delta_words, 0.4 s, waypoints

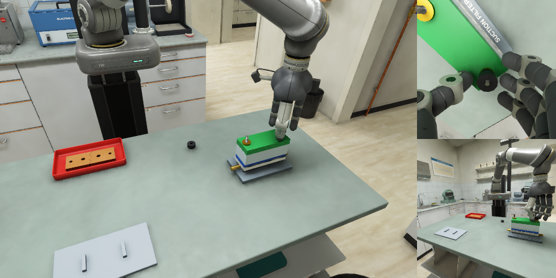R 214 412 611, 0 100 0, 35 0 94, 35, tips 0 -30 176, 30 28 178, 0 28 178, -30 28 178. Base. Camera 545, 1 60 80, 100 -2 0

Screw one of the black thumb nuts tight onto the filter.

R right 1 near 1 ccw 31 close 12t500506500i500494500m500494500r500495500 B500500500
